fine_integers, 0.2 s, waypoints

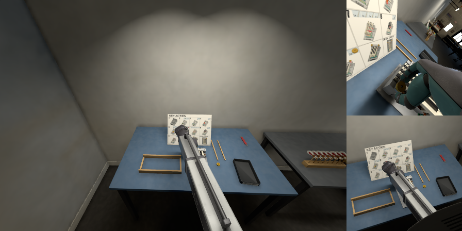R 698 46 115, 0 9 -100, 12 -99 -9, 35, tips 15 23 122, 24 72 123, 6 72 123, -9 31 78, -18 32 70. Base. Camera 43 174 872, 83 2 -56, 3 -100 0
69810,4629,11464,-30492,-1800,-3,3471,1544,2253,12190,2374,7230,12250,593,7218,12295,-894,3132,7834,-1825,3224,7003,0,0,0

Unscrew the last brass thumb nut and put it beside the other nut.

69813,4700,11458,-30206,5261,-182,3475,1497,2205,12195,2374,7225,12251,591,7298,12315,-883,3090,7676,-1769,3258,7016,5,-10,1
